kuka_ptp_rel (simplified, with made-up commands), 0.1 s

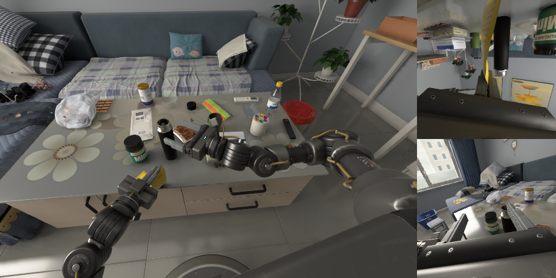R joints 58 42 -89 128 26 -33 -129, 537 -43 726, 71 71 0, 71 -71 0, 85. L joints -2 10 -18 125 -24 -34 5, 499 56 601, 79 -60 -15, 61 74 26, 2. Torso joints 401. Base. Camera 127 -24 1099, 67 -21 -71, -30 -95 0

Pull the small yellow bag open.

L: PTP_REL {A1 0.33, A2 0.00, A3 -0.04, A4 0.13, A5 -0.13, A6 -0.36, A7 0.31}
L: GRIP(0.0)
